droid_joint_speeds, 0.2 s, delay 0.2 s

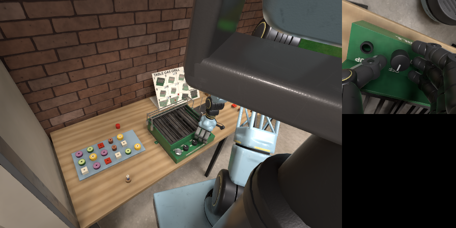R joints 32 43 13 120 -22 21 -132, 564 -190 75, -3 3 -100, -65 76 4, 45, tips 0 -34 176, 30 29 178, 0 34 178, -30 29 178. Torso joints 597. Base. Camera -72 294 947, 69 -26 -68, -27 -96 9

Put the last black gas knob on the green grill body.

[0.02, -0.04, 0.02, 0.01, 0.01, 0.03, -0.01, 0.71, 0.000, 0.016, 0.002, 0.000, 0.000, 0.000, 0.000, -0.005, 0.002, 0.000, 0.000, 0.000, 0.000, 0.000, 0.000, 0.00]
